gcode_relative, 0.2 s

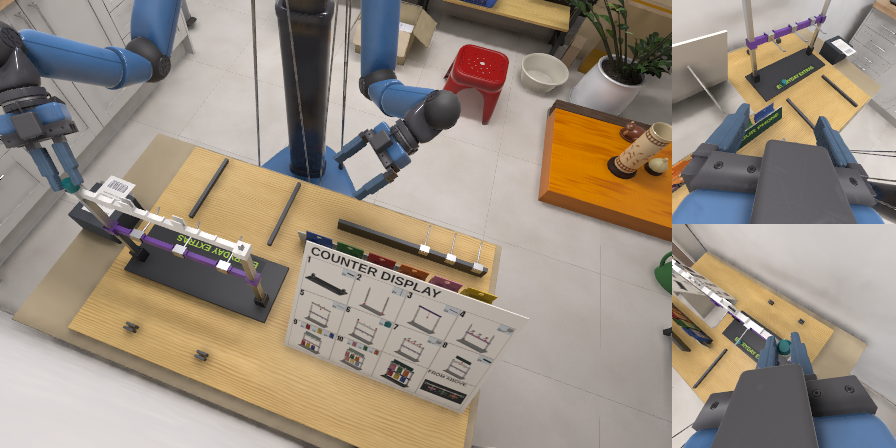R 692 -242 1203, 58 42 -70, 58 -81 0, 21. L 506 238 1113, 46 -69 -56, -83 -55 0, 94. Base. Camera 985 257 1763, -48 -4 -88, -18 98 5

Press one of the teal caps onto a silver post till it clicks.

T1 G91 G1 X1.0 Y0.0 Z-4.6 A0.0 B0.0 C0.0 S0.0
